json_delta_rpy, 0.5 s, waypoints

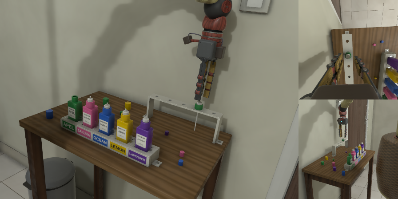R 782 -240 161, -1 0 -100, -96 -27 1, 39. Base. Camera 110 -671 433, 65 66 -38, 73 -68 9

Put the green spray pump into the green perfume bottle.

{"arm": {"position": {"x": -0.2, "y": -1.1, "z": -12.6}, "rotation": {"roll": -0.2, "pitch": -0.5, "yaw": 0.3}}}
